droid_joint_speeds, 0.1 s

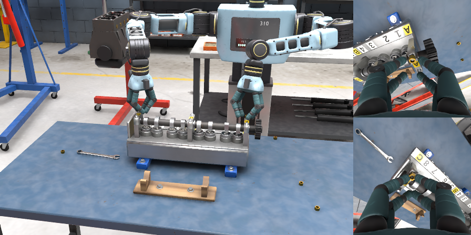R joints 100 60 -104 82 96 -85 -111, 526 -379 986, 0 0 -100, -67 75 0, 7, tips 19 -11 130, 19 12 130, -19 5 128, -19 -6 128. L joints 96 17 -99 90 -98 73 144, 521 -15 990, 27 -11 -96, 36 93 0, 21, tips 19 19 131, 19 -19 131, -19 -18 131, -19 18 131. Torso joints 722. Base. Camera 1728 -16 1516, -89 -18 -41, -19 98 -1

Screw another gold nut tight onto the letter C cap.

[-0.01, 0.00, 0.00, 0.01, 0.00, 0.01, 0.00, 1.00, 0.000, 0.000, 0.000, 0.000, 0.000, 0.000, 0.000, 0.000, 0.000, 0.000, 0.000, 0.000, 0.01, -0.02, -0.04, -0.01, -0.02, -0.01, 0.18, 0.81, 0.000, 0.000, 0.000, 0.000, 0.000, 0.000, 0.000, 0.000, 0.000, 0.000, 0.000, 0.000, 0.004, 0.000, 0.000, 0.00]
